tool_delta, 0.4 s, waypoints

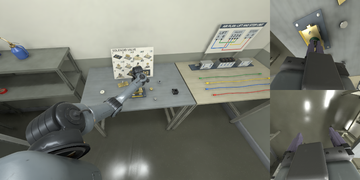R 341 637 -423, 0 100 0, 41 0 -91, 94. L 17 728 593, -1 100 0, 45 1 89, 11. Base. Head 66 52. Camera 799, 0 78 62, 100 0 0

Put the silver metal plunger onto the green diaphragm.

R500500500 L500500501500500500515
